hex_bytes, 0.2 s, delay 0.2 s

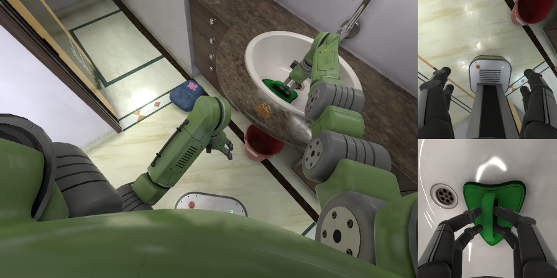R 375 687 569, -9 99 13, -68 3 -73, 18, tips 18 -17 146, 18 17 146, -18 17 147, -18 -17 147. L 5 619 225, 0 100 0, 99 0 -14, 126, tips 18 74 147, 18 -74 147, -18 -74 147, -18 74 147. Camera 1442, 0 92 40, 100 0 0

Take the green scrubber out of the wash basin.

800800800800800800FE2800800800800800800800800800800800800800800800800800800000800800800800800800800800800800800800
